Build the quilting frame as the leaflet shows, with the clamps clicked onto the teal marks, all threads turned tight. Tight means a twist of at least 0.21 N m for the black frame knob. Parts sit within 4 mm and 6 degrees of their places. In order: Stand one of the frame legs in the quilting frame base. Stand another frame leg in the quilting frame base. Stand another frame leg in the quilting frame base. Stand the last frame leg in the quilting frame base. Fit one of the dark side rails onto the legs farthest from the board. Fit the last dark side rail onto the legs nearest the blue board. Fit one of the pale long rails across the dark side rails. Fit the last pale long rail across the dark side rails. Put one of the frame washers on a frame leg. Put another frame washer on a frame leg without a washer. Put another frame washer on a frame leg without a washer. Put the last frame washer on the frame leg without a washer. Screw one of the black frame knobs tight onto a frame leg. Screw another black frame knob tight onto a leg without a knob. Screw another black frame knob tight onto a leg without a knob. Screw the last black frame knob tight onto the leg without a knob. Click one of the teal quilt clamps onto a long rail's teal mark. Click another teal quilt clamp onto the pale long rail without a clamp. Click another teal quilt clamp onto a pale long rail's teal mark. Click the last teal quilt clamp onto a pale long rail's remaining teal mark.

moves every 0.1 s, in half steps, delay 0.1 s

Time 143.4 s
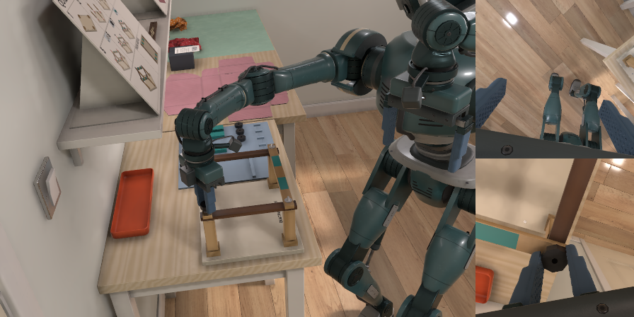C533 R470670463500600499561499421027e502627531 L568613417501600500435501576110e640576424

R500500500500528500500
R500500500502554499500e503494496
R500500500502580499500
R500500500500598500500
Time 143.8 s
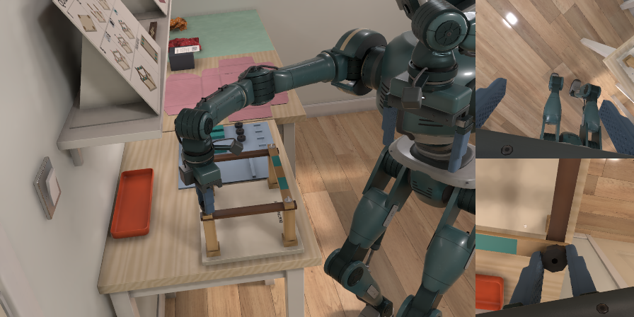C533 R470670463500600499543499409027e502627531 L568613417501600500435501576110e640576424

R500500500500606500500
R500500500502604499500
R500500500502580499500e503496501
R501500502500552500500
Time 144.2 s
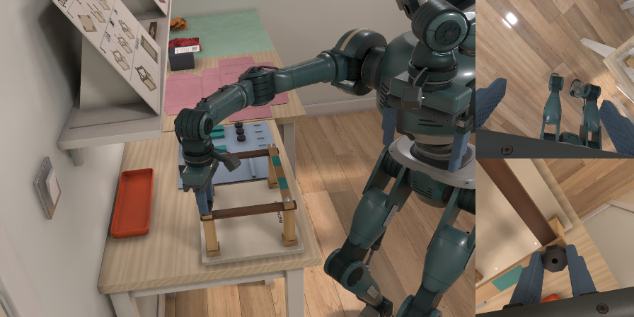C533 R470670463500600499467499406027e503627530 L568613417501600500435501576110e640576424

R501500502500538500500
R500500500500536500500
R500500500501536497500
R500500500501540497500
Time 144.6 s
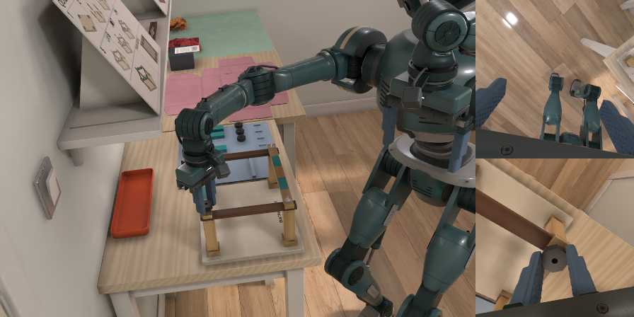C533 R470670463499600499437499422027e502627531 L568613417501600500435501576110e641575423

R503500501500566500500
R503500501500594500500
R500500500499608498500
R500500500501610497500
